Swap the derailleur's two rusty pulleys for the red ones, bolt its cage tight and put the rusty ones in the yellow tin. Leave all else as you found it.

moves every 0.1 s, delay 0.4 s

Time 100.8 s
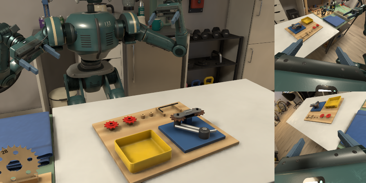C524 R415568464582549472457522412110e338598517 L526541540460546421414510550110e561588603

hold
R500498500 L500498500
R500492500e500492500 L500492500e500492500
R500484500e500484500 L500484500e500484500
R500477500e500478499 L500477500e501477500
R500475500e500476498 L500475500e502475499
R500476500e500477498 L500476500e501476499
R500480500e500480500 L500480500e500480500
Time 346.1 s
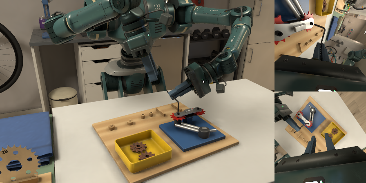C524 R511559405534594495487500401029e435533451 L527587433414548481454412488003e605534506

L511494503500481500500
L517499505500476500500
L519501507500474500500
L519501507500475500500
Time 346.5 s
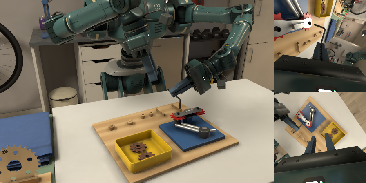C524 R511559405534594495487500401029e435533451 L528583433417548471456412483003e609530510

L515503504500480499500
L510506501500485499500
L505505500500491500500
L502503500500496500500
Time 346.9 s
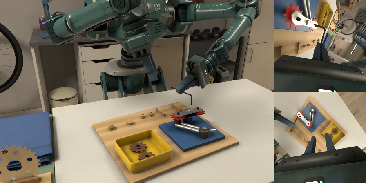C524 R511559405534594495487500401029e435533451 L535583436433547443465412468003e616523519

hold
hold
L500500500500500500500
hold
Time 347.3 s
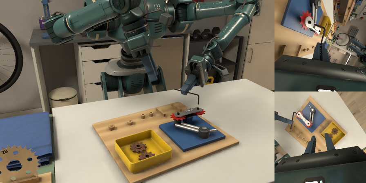C524 R511559405534594495487500401029e435533451 L538585437443548433470412463003e616521519

hold
L499504500498502499500
L500508500495504497500
L500509500495503496500
L500508501496501496500
L499506501
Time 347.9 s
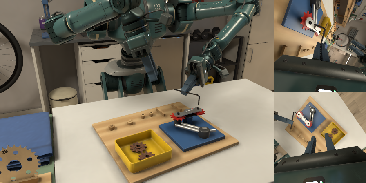C524 R511559405534594495487500401029e435533451 L538585437442547433469412464003e616522519

L500504500499500499500
L500503500
hold
L499502501
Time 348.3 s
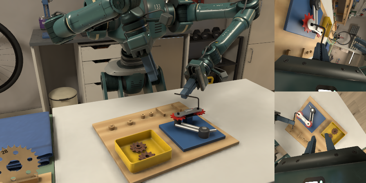C524 R511559405534594495487500401029e435533451 L538589437443546432464412470003e616526519

L498502501
L498502502501500501500
L498501502503500502500
L500499500506500506500
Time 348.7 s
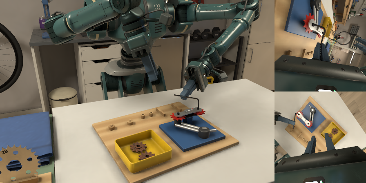C524 R511559405534594495487500401029e435533451 L538589437443546431463412471003e616527519

L502497498508500509500
L502498499506500507500
hold
L500500500500500501500
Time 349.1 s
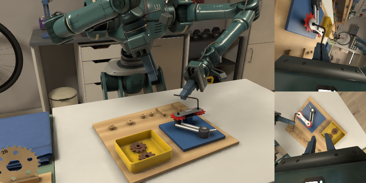C524 R511559405534594495487500401029e435533450 L538589437442546433466411468003e617527519

hold
hold
R511500501500498499479
R524501501500496499500
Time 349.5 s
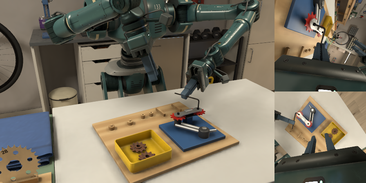C524 R511559405534594495487500401029e435533451 L539588437439546435472411464003e618529520

R534506501500492498500
R537514501500489497500
R530528501500487496500
R520540501500485495500
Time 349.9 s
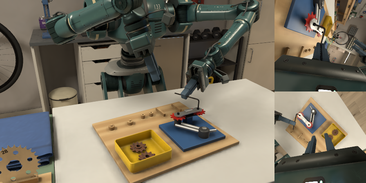C524 R516559406535594497490500400019e439533450 L539588437439545435472411464003e618529521

R511546500500485495500
R506547500500485495500
R504548500500485495500
R503547499501486496500
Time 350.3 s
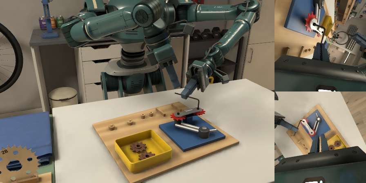C524 R528571406540591504510500401007e449538450 L539588437439545435472411464003e618529521

R501546500501487497500
R501542500501489497500
R500534500501492497500
R500525500500495498500
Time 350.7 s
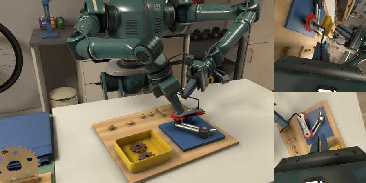C524 R530592406544588515532500405007e453549451 L539588437439545435472411464003e618529521

R500515499
R500509500
R500507499
R500510499500500501500
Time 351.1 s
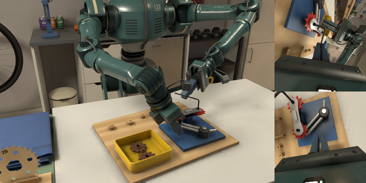C524 R531607406546586522544500410007e459555453 L539588437439545435472411464003e618529521

R499511500
hold
hold
L501501502501502500500
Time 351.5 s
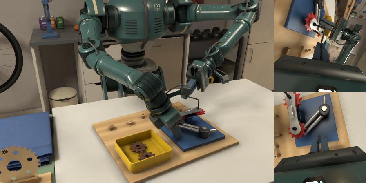C524 R531609406546586522544499410008e460555454 L539588437439545435472411464003e618529520

L503501504501504500500
L504501505500504500500
L505502506500504500500
L507501506501504500500
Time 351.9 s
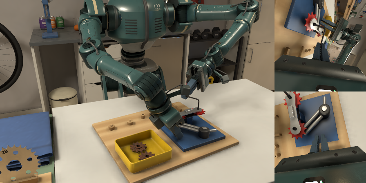C524 R531609406546586522544499410007e460555454 L539588437439545436471411464003e618529521

L508501507501504500500
L508502507
hold
hold
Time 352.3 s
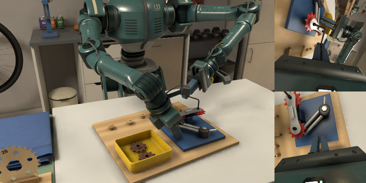C524 R531609406546586522544499410007e460555454 L539588438434545439469411467003e619531522

L502501501502495499500
L498501497502490499500
L497501496501491500500
R500511500 L498501496500494500500
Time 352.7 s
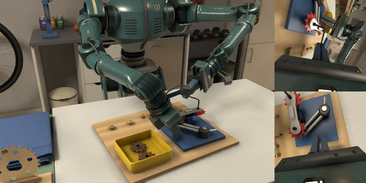C524 R531609406546586522544499410007e460555454 L539588438433544440469410468003e619532523

L499500497
hold
L499498498
L499497499
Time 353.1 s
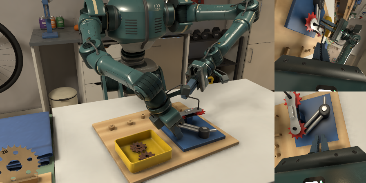C524 R531609406546586522544499410007e460555454 L539589437441545433473411463003e617528520

L500496499
L501497498
L501498498
hold
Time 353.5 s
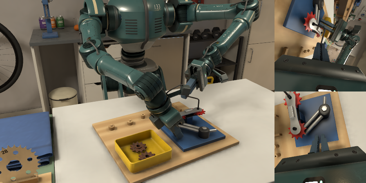C524 R531609406546586522544499410007e460555454 L538587436442545433473411463003e617527519

hold
hold
hold
hold
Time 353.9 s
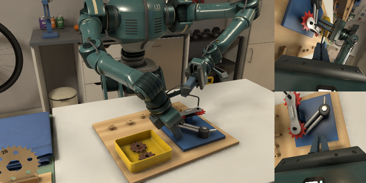C524 R531609406546586522544499410007e460555454 L538586436441545433473411463003e617526520

L501502498
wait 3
L500498498501499500500
R499509500 L500495498
R499500500 L500497499500499500500
R499489500500501501523
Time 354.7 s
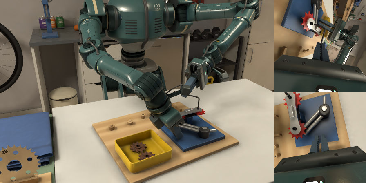C524 R531609406546586522544499410007e460555454 L538586436441545433473411463003e617526520

R500475500499503501500
R500465500499506502500
R499458500499510503500
R498453500499513504500
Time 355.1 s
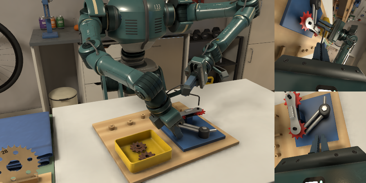C524 R531607406545586522544500410009e459555453 L538585435442546432474411462003e616524519

R496449500499516504500
R495448500499517504500
R492449500500517505500
R487452500500517505500
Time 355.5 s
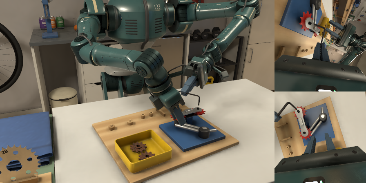C524 R530589406544589514531500405030e452547451 L538585436442546432474411463003e616524519

R476462499500516505500
R466472498500515504500 L500500500
R466487499501511503500
R472497499501506502500
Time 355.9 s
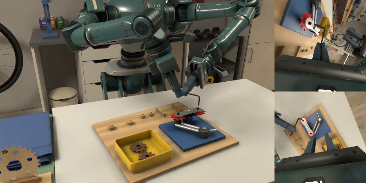C524 R526567406540592502505500400030e447536450 L538585436442546432474411463003e616524519

R483501499500503501500
R492501500
hold
hold
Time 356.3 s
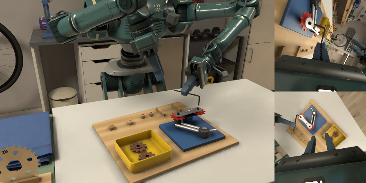C524 R513559406535594496488500401030e436532450 L538585436442546432474411463003e616524520

hold
hold
hold
L499499501
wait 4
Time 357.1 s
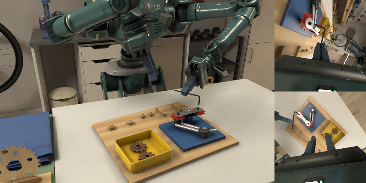C524 R511559405535594495487500401030e435533451 L538585436442546432474411463003e616524520

L500498501500501500500
L499486503500505499500
L497474505499510498500
L494475508497518497500
L492482510496525495500
L493490511496529493500
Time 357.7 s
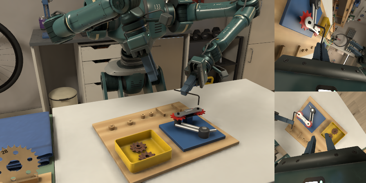C524 R511559405535594495487500401030e435533451 L538584436441546433473411463003e616522520

L493494513496530492500
L493497514496532490500
L494499515495534487500
L495503516494537483500
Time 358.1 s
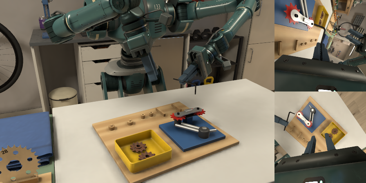C524 R511559406535594495487500401030e435533451 L535574440427548451458412477003e616518521

L496506517493539479500
L498509517491539474500
L500511516488537471500
L501515514485534468500
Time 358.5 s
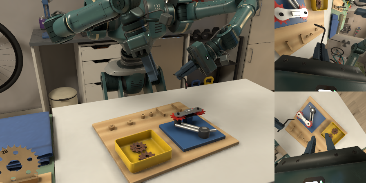C524 R511559405534594495487500401030e435533451 L532573446421560486439421510003e610517514

L501517512482530466500e458460492
Re502503500 L501519509479523466500e453456498
L501521507477518467500
L502523506477512471500e445468501
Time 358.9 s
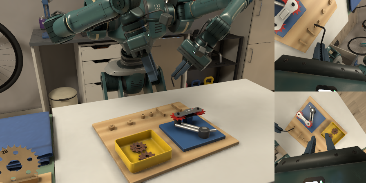C524 R511559405534594495487500401030e435533451 L531579454459590512433461564003e595506505

L501524504478507476500e451484497
L499528503481504482500e459501491
L498532503485501487500e466514485
L498531503491500493500e481522483
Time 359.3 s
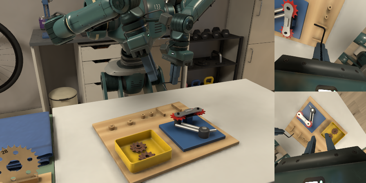C524 R511559406534594495487500401030e435533451 L532586457504599490447510584003e572489505

L498527502496500497500e497525484
L499517500e505519489
L499508500499500500500e506510495
L500502500e504505498
